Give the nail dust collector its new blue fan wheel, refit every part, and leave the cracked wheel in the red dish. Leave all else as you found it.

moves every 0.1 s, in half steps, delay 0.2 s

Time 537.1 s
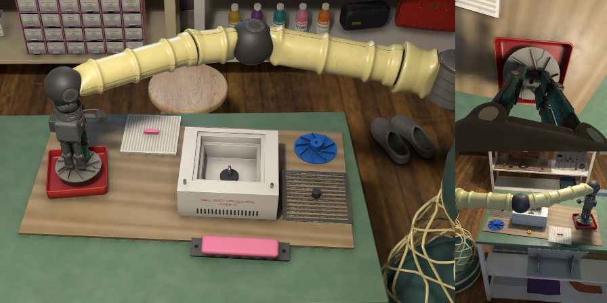C546 R414824554500600500492500400028e523768606

R501518498
R502510501
R502506501
hold
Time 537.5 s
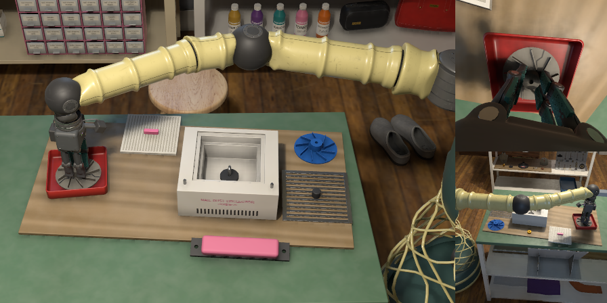C546 R414829554500600500492500400028e522770606

hold
R501502498
R501500498500500500520
hold
hold
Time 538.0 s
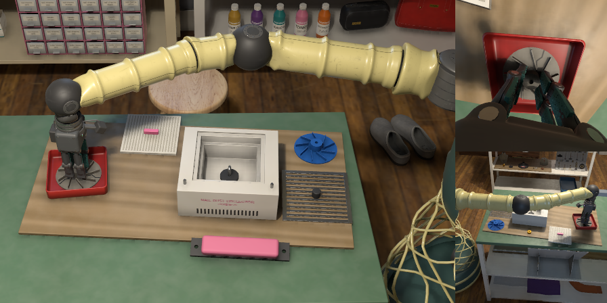C546 R414829554500600500492500400028e522770605

hold
R502494501
R502484501
R503470499
